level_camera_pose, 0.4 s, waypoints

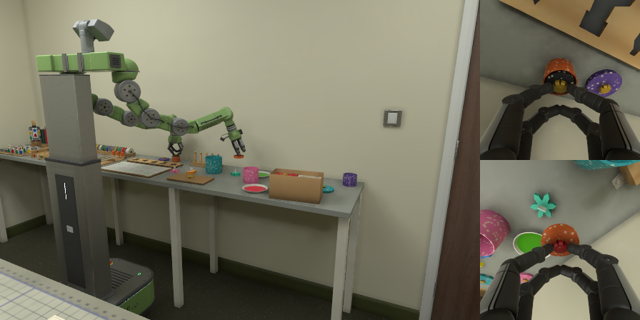R 8 407 1992, 36 93 9, -25 0 97, 19, tips 19 -17 145, 18 18 146, -18 5 141, -18 -5 141. L -459 479 2322, -1 94 34, -100 -4 9, 19, tips 18 17 146, 18 -18 146, -18 -5 142, -18 5 141. Base. Camera 544, 0 22 97, 100 0 0
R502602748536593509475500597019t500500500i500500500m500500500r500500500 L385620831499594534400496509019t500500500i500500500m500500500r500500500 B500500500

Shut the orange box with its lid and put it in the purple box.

R502602748536593509475500597004t500525488i502463480m500479487r500521487 L385621831499594534400496509004t500478490i505533483m500519489r500481489
